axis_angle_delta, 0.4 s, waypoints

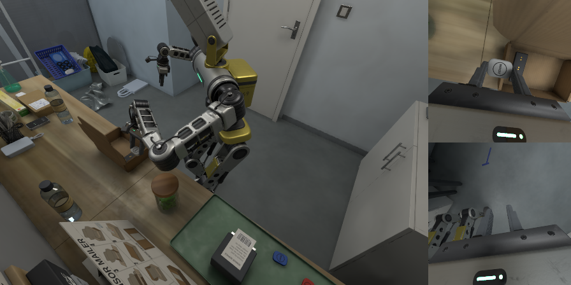R 243 -437 890, 17 -1 -98, 1 -100 1, 30. L 429 85 871, 27 21 -94, 58 -81 -1, 51. Base. Camera 333 787 1602, -26 -64 -72, -95 31 7

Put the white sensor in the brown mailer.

right position: 0.0 0.0 0.0
left position: 10.0 -10.1 -2.9; rotation: -0.83 -0.56 -0.07 0.5; gripper: 4.1
base: 0.0 0.0 0.0
